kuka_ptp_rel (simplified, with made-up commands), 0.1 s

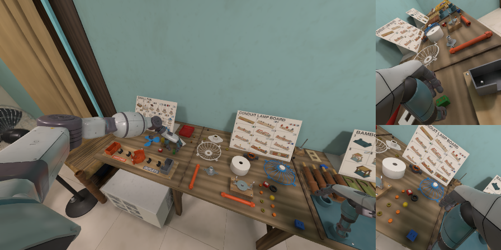R joints 31 90 -43 127 50 -50 53, 494 -430 991, -7 0 -100, 100 0 -7, 119, tips 21 -14 152, 30 130 154, 6 130 154. L joints 79 54 -97 74 124 -47 -75, 700 351 845, 1 0 -100, -29 96 0, 34, tips 21 -31 153, 34 -85 154, 9 -85 154. Torso joints 557. Base. Camera 126 29 1552, 76 27 -60, 34 -94 0

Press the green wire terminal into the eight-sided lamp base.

L: PTP_REL {A1 -0.46, A2 -0.20, A3 0.17, A4 -0.33, A5 0.05, A6 0.17, A7 -0.33}
L: GRIP(29.8)
L: SET_thumb({thumb_x 0.0, thumb_y 5.1, thumb_z 2.0})
L: SET_index({index_x 1.0, index_y -1.1, index_z 1.0})
L: SET_middle({middle_x 0.0, middle_y -0.9, middle_z 1.0})
